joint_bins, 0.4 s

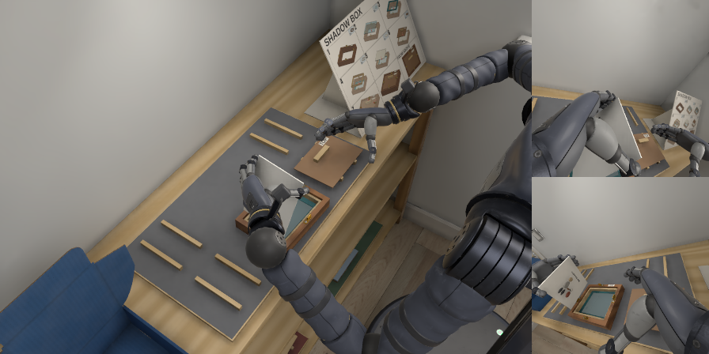R joints 44 57 -65 131 28 -33 108, 449 -33 933, 0 87 -49, 100 -1 0, 96, tips 15 -25 116, 21 119 117, 4 119 118, -12 119 114, -28 116 93. L joints 13 19 12 119 74 -76 35, 496 158 991, 0 -93 -38, -100 4 -9, 96, tips 14 17 120, 21 -114 119, 4 -112 121, -12 -114 117, -28 -106 101. Torso joints 638. Camera 93 712 1789, 41 -51 -76, -81 -59 -4

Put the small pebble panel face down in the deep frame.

133 148 121 138 138 126 117 255 128 128 128 128 128 128 128 128 128 128 128 128 128 128 128 128 128 128 128 128 128 128 255 128 128 128 128 128 128 128 128 128 128 128 128 128 128 128 128
